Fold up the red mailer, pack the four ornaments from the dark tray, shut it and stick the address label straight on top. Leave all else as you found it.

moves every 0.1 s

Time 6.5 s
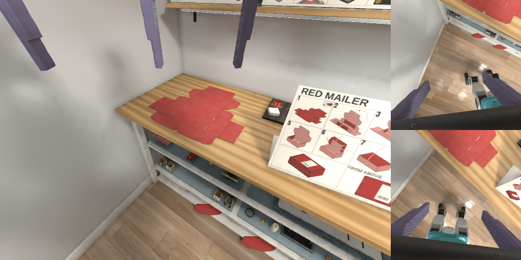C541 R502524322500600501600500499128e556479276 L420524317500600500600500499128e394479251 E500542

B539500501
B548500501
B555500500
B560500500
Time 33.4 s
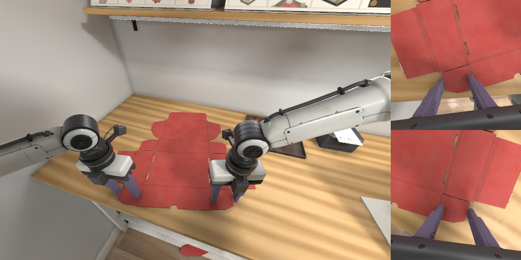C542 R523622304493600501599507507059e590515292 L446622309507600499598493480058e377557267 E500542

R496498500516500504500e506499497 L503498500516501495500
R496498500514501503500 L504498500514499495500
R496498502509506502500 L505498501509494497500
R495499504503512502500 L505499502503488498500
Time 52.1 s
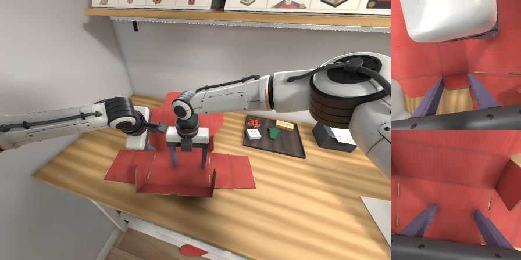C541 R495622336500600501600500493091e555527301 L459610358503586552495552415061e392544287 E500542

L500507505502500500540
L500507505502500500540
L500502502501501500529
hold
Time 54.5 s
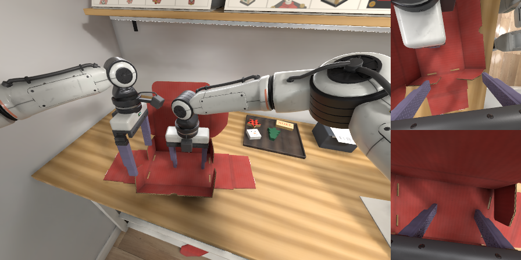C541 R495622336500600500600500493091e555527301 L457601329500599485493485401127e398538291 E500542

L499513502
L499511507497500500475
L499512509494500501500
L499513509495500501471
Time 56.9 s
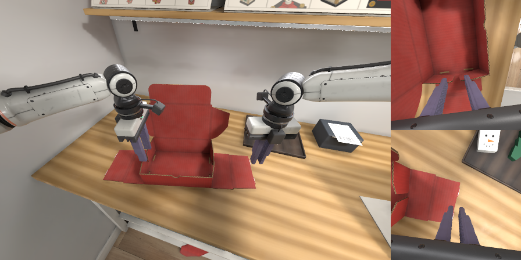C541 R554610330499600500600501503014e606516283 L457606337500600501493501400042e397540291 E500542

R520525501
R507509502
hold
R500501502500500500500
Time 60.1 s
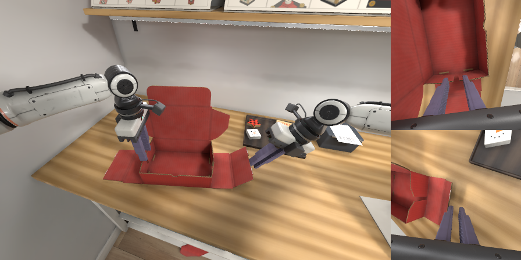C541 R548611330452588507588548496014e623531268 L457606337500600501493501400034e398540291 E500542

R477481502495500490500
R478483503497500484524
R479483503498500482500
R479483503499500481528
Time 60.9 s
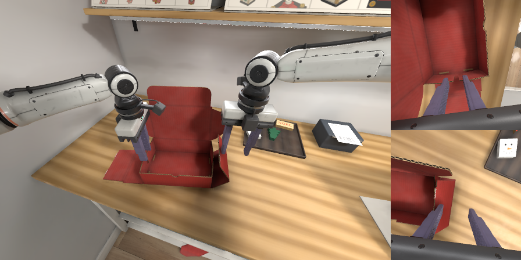C541 R532597332495600501600505493062e592511290 L457606337500600501493501400034e398540291 E500542

R471498503499500496500
R471503503
R473507503e477501508
R476509503
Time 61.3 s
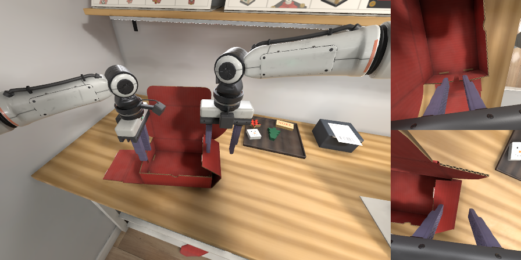C542 R519596332500600500600500493062e580511294 L457606337500600501493501400034e398540291 E500542

R480511503
R485512502
R490513502
R493513502
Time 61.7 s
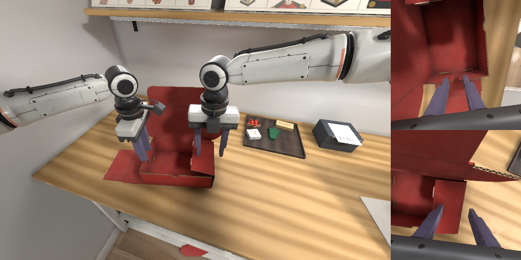C541 R512600333500600500600500493062e574513297 L457606337500600501493501400034e398540291 E500542

R497515501
R501515501500500500497
R502516501
R501517502
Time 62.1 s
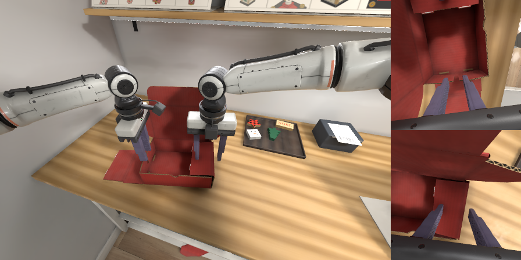C541 R511605333500600501600500493062e574516298 L457606337500600501493501400034e398540291 E500542

R500518502e496506502
R500518502500499500490
R500518502
R501519501499500500495
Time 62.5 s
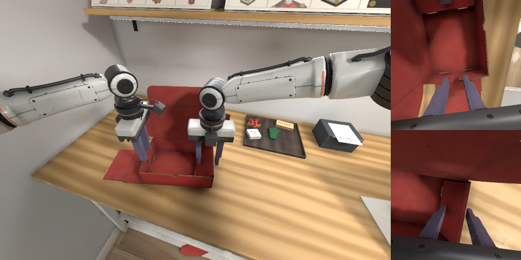C541 R511613333499600501600501493050e573519299 L457606337500600501493501400034e398540291 E500542

R501518501
R502517502500500499490
R504512502
R505506502500500500487
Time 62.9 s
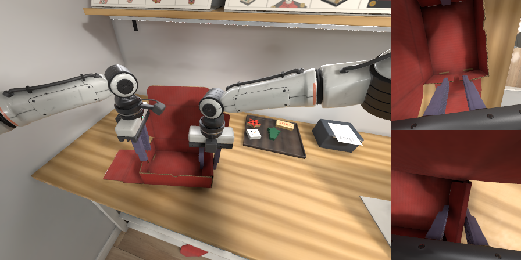C541 R512619333500600500600500493035e573522299 L457606337500600501493501400034e398540291 E500542

R505502501
R507501501500500499490
R506500501500500498490
R504500502499500497490
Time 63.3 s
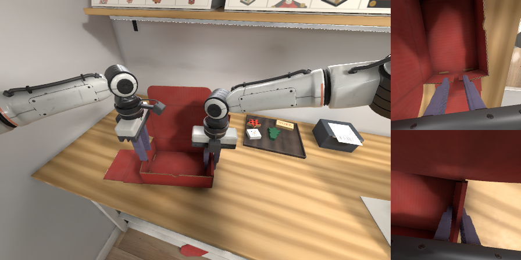C541 R514619333498600501600502493017e575522299 L457606337500600501493501400034e398540291 E500542

R503499502499500498492
R500499502500500499497
hold
hold
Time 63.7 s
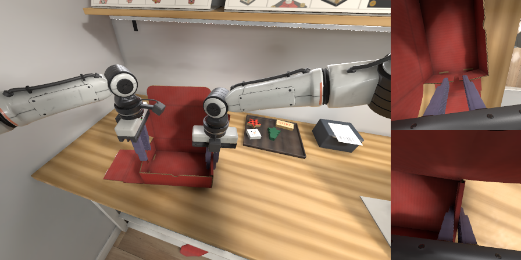C542 R514618333500600500600500493009e575522299 L457606337500600501493501400034e398540291 E500542

R499500502500499500497
hold
hold
Re501500500 L500498500499499500500e499495500
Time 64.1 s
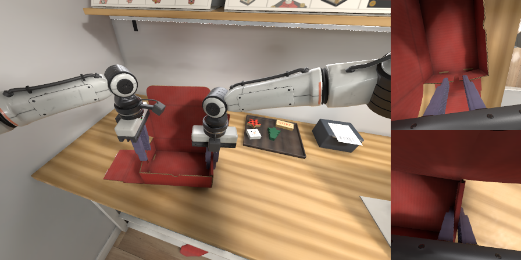C541 R514618333500600500600499493009e574522299 L457606337500600501493501400034e398540291 E500542

L502483498499496498466e499490500
L510478494497483493500e496493498
L517482488495469488500e492499495
L521491487493463486500e487504491
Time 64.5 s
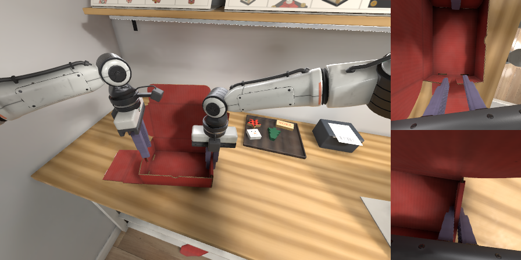C542 R514618332500600500600500494009e574522299 L461599334510599497518495402025e396537289 E500542

L522496487492462485500
L522498488492461485500
L521497488493461486500
L521497489493462485500
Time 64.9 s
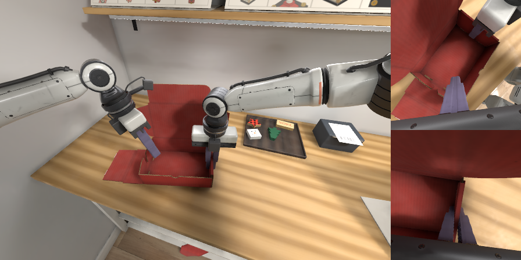C542 R514618332500600500600500494009e575522298 L471597328533595499566476429000e389541284 E500542

L521497490492462485500e481506482
L521497491492461485500e482504482
L524497491493464485500e486505485
L539500491497480485500
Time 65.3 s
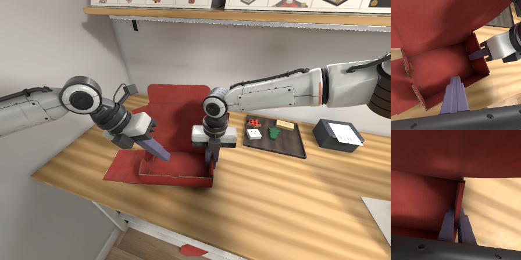C542 R514618332500600500600500494009e575522298 L480595324550586513586454477000e382543277 E500542

L555502493502495486500
L564504494505502487500
L562505494506504488500
L546510495504503492500e522515515
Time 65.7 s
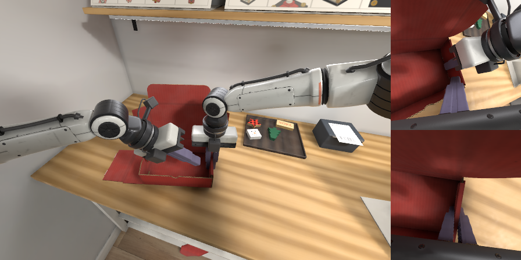C542 R514618332500600500600500494009e574522298 L506597321565574518575439476000e391551284 E500542

L528515498502501496500
R500503500 L513518500
R500505500 L504518500
R500506500 L500517500
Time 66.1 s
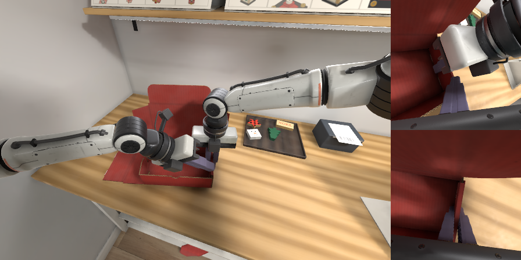C542 R514619333500600500600500494009e575523299 L514603321569570519573436474000e395555286 E500542

R500508500 L499521500
L499524500
L498527500498500503500
L498528500
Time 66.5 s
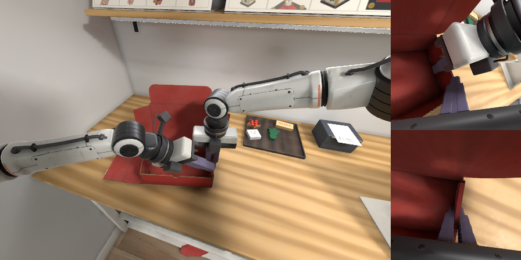C541 R515619334499600500600501493009e575523300 L514603321571567520570434473000e394557286 E500542

R500507499500500499506
R500504499
R500501499
hold
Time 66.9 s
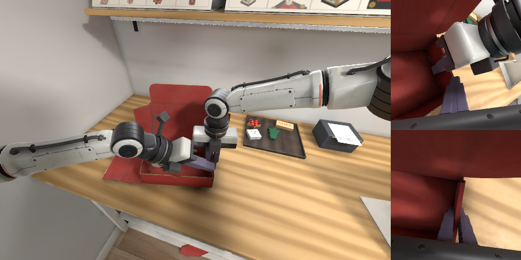C541 R515619333499600500600501493015e576523299 L514603321572566519569433473000e394557285 E500542

hold
R499500502
hold
hold
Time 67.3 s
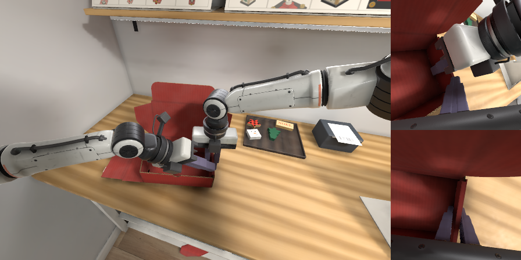C541 R515619333500600500600500493015e575523299 L514603321572566519569433473000e394558285 E500542

hold
hold
hold
R500496502500500500505e498493499 L490509500
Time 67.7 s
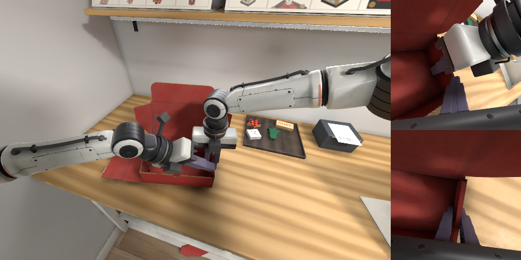C541 R515619333500600500600500493015e575523299 L514603321572566519569433473000e394558285 E500542

R500492502 L480494501
R501493501 L467482503499500504500
L452480505499500505514
L442489509495499511500e478476484
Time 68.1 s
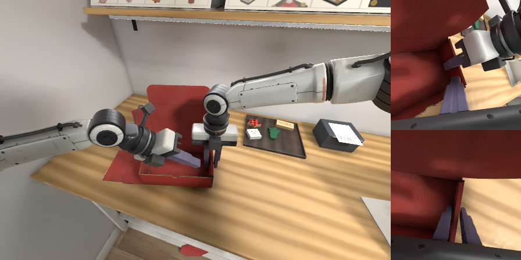C542 R514616332500600500600500493020e575520298 L500598322567572518574437475000e386551279 E500542

L438496514490498518500e490474495
L437498516487497522500e500475504
R500501500500500500480 L437498516487496524500e506477509
L436499515488497524500e507480509
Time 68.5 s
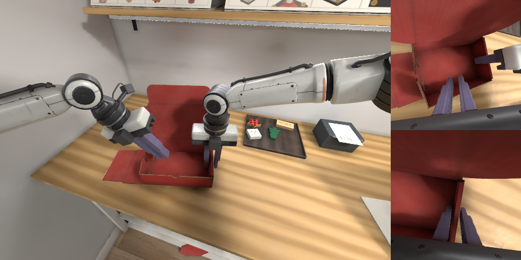C542 R514616332500600500600500493020e575520298 L473596328542590507590459488014e384541279 E500542

L435501515491498522500e507485508
R500502500 L435503514494498520500e502489502
R500504500 L436505513497499518500e498492498
R500505500 L437509513499500515500e495496495
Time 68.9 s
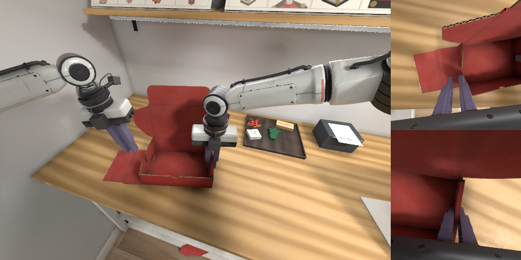C542 R514617332500600500600500493009e575521298 L445598335515599499599485493014e385537280 E500542

R500506500 L440514512500502513500e492499491
L447523510501504510500e491505491
L455530508501506506500e491508490
L461537506500508503500
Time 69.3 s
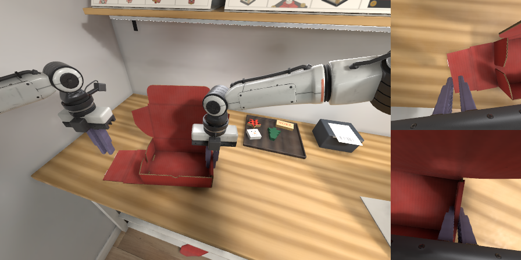C542 R514617332500600500600500493009e574520298 L422607339501600500599499487014e381538276 E500542

L467537504500508501500
L480524503500505501500
hold
hold
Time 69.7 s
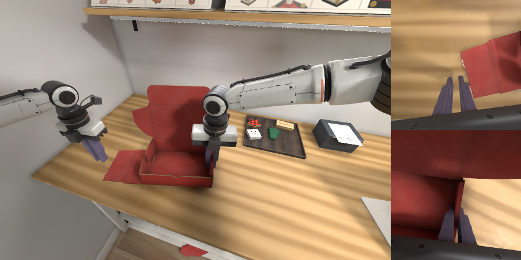C542 R514617333500600500600500493009e575521298 L413617340500600499598500480014e380541274 E500542

L500500500501500500500
hold
hold
hold
hold
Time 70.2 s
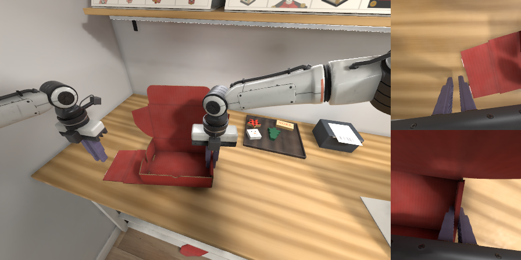C542 R514617333500600500600500493009e574520298 L413617340500600500598500479014e379541274 E500542

hold
L501500500
hold
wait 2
L502509501
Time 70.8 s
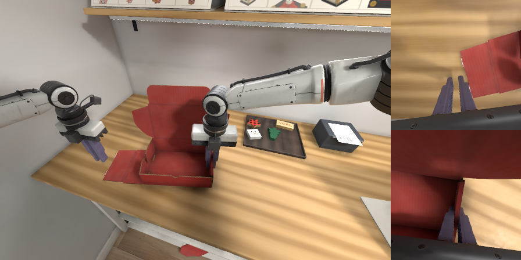C542 R514617333500600500600500493009e574521298 L414617340500600500598500480014e379541274 E500542

L504516501
L504516500499501500500
L503510500
L504505500500500500500
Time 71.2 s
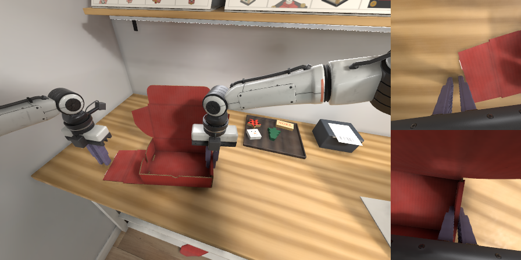C542 R514617333500600500600500493009e574520298 L415622340500600500598500479014e380543275 E500542

L505502500
L505501500
L504500501501500500500
L504500501506500498500
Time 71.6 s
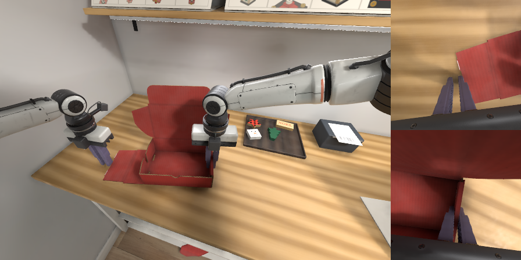C542 R514617333500600500600500493009e575520298 L416623340499600500598501479014e380544275 E500542

L503499501512500497500
L503498500515501496500
L503498500515500496500
L504499500509494497500
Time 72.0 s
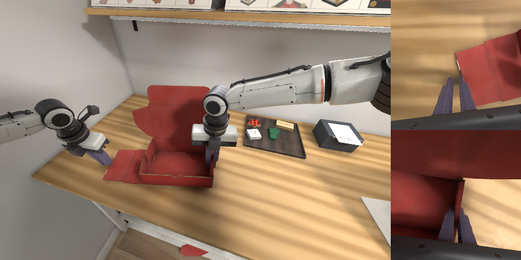C542 R514617333500600500600500494009e575520298 L416622340503598520598501480014e373544265 E500542

L504499499503488498500
L503499498500485498500
L503500498500486496500e499496499
L503499499498494490500
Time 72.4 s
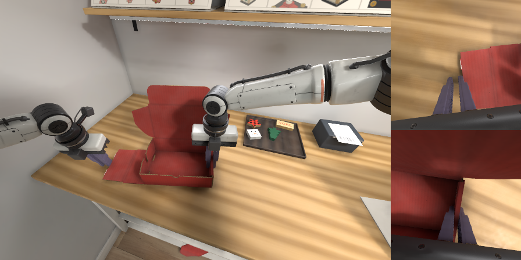C542 R514617333500600501600500494009e575520298 L417622339501597524600499500014e372543263 E500542

L505497500497502484500
L506495501496505482500
L507493501496506481500
L510490502495507481500
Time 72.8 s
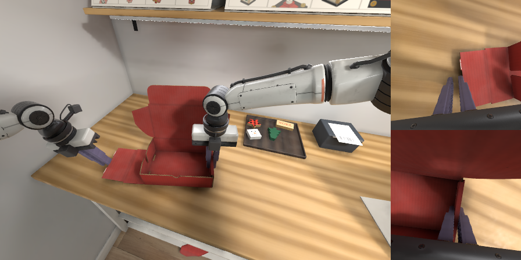C542 R515617333501600501600499494009e575520298 L418620339526595517597475496013e370544260 E500542

L512488501493507482500
L515485501492507484500
L518483500491506487500
L521482499491504495500
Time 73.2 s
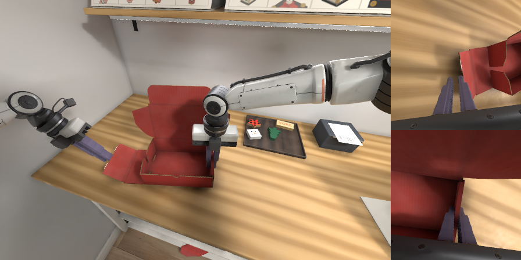C542 R515617333501600501600499493009e575520298 L422613339548588503588453492014e373545264 E500542

L523481499493502503511
L522481499497500511500
L521482499500500516524
L521482499501500518500
